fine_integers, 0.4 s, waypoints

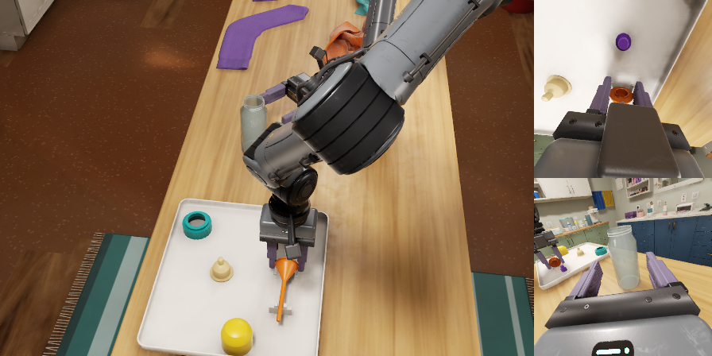R 358 -28 84, 70 71 0, 71 -70 0, 78. L 289 333 26, 0 0 -100, -100 1 0, 42. Camera 235 1058 947, 9 -71 -70, -99 -13 0
35769,-2758,8409,-17582,-7370,-17588,7800,28859,33264,2643,22066,-22336,-51,4160

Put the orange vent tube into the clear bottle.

37940,-616,8398,-17613,-7374,-17572,7800,29114,32317,7794,21866,-21554,1114,3900
